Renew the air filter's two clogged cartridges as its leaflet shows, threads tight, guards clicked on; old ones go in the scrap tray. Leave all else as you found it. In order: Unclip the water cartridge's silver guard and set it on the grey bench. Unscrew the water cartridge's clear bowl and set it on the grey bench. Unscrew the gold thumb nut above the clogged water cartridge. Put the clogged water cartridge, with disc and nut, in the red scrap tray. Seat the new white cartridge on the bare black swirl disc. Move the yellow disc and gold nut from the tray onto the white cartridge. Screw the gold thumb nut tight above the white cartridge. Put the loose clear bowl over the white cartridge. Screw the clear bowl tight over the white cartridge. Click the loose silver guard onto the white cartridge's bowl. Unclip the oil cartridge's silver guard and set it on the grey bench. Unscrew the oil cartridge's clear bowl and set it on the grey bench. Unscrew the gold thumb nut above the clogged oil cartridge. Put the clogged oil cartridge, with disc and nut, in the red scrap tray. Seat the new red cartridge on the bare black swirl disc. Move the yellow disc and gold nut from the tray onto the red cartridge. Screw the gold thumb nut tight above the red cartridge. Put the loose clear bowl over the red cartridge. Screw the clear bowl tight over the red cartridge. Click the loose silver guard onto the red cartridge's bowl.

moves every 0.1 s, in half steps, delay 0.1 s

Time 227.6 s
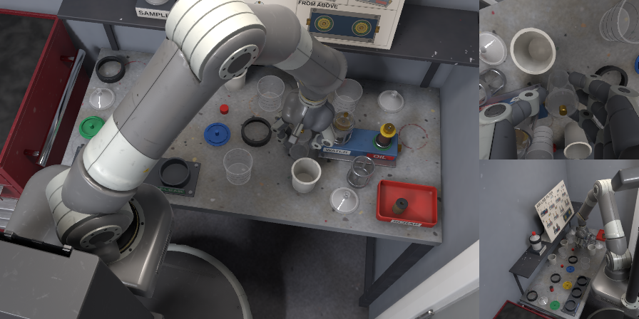C565 R538773394498600501413498549043t500469676i530523677m500535679r470523677e494627350

Rm500484496
hold
R500500500502500500500
R502510498
R503520496504500503500
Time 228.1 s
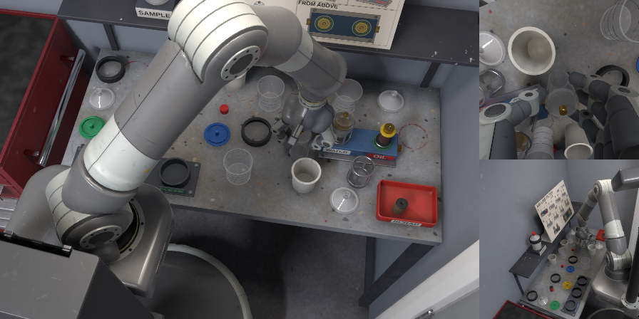C565 R538774394498600502413497549043t500469676i530523677m500535679r470523677e495627350

R503522496
R502516498t500506499m500488497
R498508502t500502500m500496499
Rt500499500i500501500m500501500r500501500
R498498502t500498500i500502500m500502500r500502500
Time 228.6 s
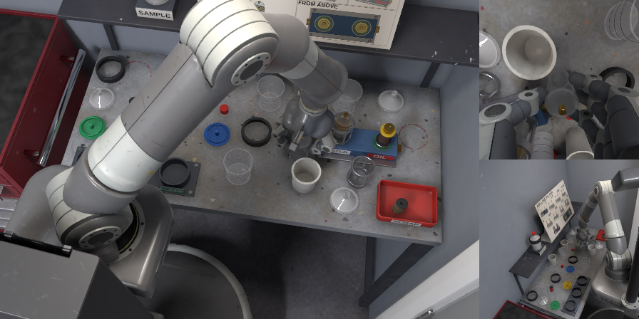C565 R538778394497600503413496549044t500468676i530523677m500536679r470523677e498630350

Rt500497499i500504500m500503500r500504500
Rt500496500i500505500m500504500r500505500
Rt500492500i500513501m500507499r500513501
Ri500512501m500503499r500512501
Rt500495500m500499499
